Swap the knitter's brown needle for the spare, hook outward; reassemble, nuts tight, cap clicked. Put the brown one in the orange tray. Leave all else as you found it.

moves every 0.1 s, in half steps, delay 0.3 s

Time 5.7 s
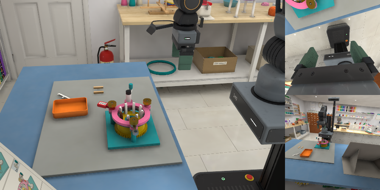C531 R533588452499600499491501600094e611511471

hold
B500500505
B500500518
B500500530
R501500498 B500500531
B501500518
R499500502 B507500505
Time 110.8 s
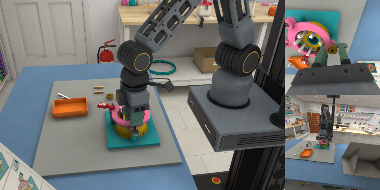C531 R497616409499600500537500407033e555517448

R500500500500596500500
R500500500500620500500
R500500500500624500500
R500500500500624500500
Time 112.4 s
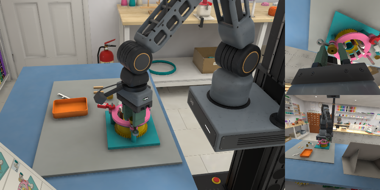C531 R497616410500600500454500589033e554517448

R500500500500624500500
R500500500500626500500
R500500500500624500500
R500500500500624500500
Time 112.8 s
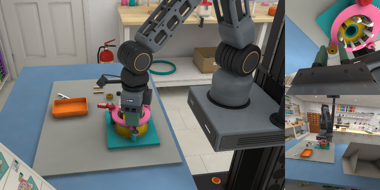C531 R497616410500600500541500591033e555517448

R500500500500616500467
R500500500500576500500
hold
R500500500
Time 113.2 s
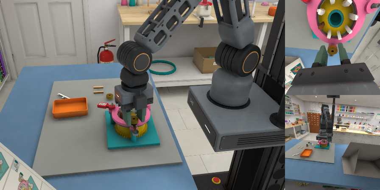C531 R497616409500600500596500527033e554517448

hold
hold
R500500500500492500500
R500500500500450500500
R500500500500404500500
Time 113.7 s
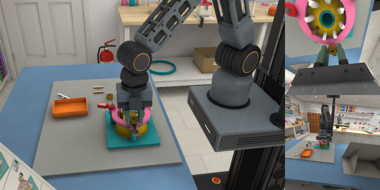C531 R497616409500600500599500514027e554517448

R500500500500382500500
R500500500500376500500
R500500500500376500500
R500500500500376500500
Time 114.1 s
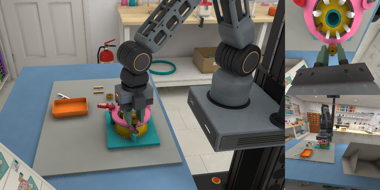C531 R497616409500600500589500547027e554517448

R500500500500376500500
R500500500501374498500
R500500500501374498500
R500500500501376498500
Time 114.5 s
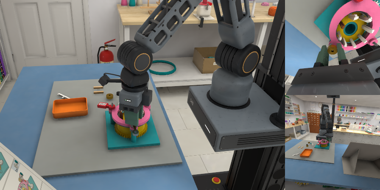C531 R497616409499600500508500600027e555517448

R500500500500376500500
R500500500500376500500
R500500500500374500500
R500500500501376498500
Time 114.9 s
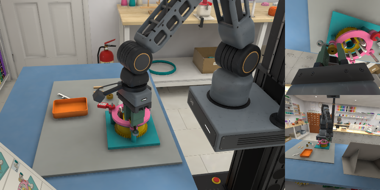C531 R497616409500600500435500576027e554517448

R500500500501376498500
R500500500501376498500
R500500500501374498500
R500500500501376498500
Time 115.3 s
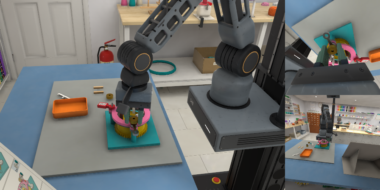C531 R497616409499600500401499486027e555517448

R500500500501376498500
R500500500501376498500
R500500500501374498500
R500498500501384498500
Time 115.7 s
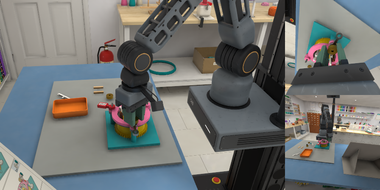C531 R497616409499600500450500414027e555517448

R500496500500426500500
R500496500498472499500
R500496500498494499500
hold
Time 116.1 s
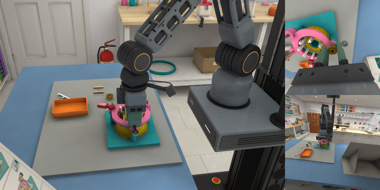C531 R497616409500600500531500405026e555517448

hold
hold
R500488500
R497476503500504500500
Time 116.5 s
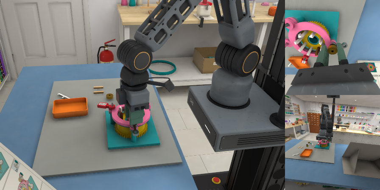C531 R497615409500600500536500407026e555517448

R476468509500518500500
R452472517500534500500
R428494524500548500500
R418520531502558501500
R411536531502562501500
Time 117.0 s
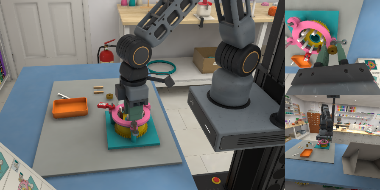C531 R494610411500600499528500404026e554517449

R411542531499560502500
R411544531499560502500
R411544531499562502500
R411544531501562503500
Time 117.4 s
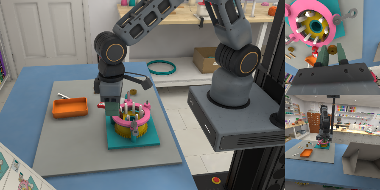C531 R479613416500600500493500400026e545522448

R413544532501562503500
R416546530500560500500
R421550528500554500500
R440546522499542502500
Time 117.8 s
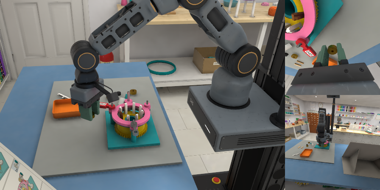C531 R458623423500600500446500416026e527536448

R462540512501528503500
R481528506
R494522500500504500510
R498510499499500502509
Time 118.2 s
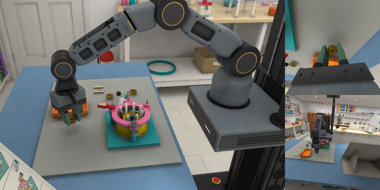C531 R443633428500600500420500439026e517549449

hold
R500498500500500500500
hold
hold
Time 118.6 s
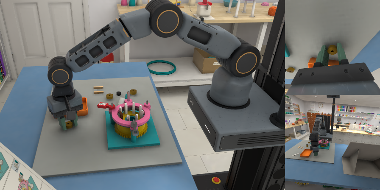C531 R442636429499600500418499442036e516551449

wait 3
R500492500
R505478498500500500496
R525452489502506501500
R551432481502512501500
